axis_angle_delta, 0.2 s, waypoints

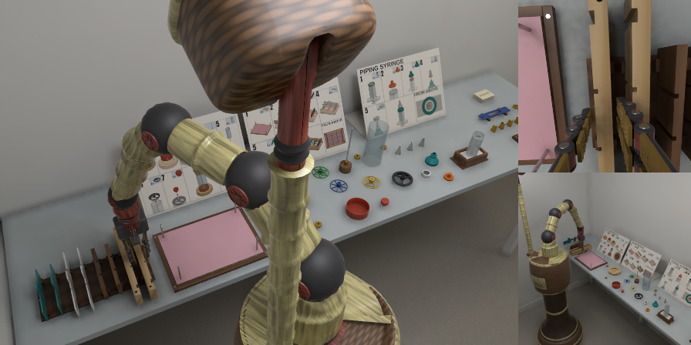R 643 45 59, 0 0 -100, 43 90 0, 32. Base. Camera -242 515 1317, 46 -55 -69, -77 -64 0

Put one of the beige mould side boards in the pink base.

position: 0.1 0.0 -0.1; gripper: 0.0
base: 0.0 0.0 0.0
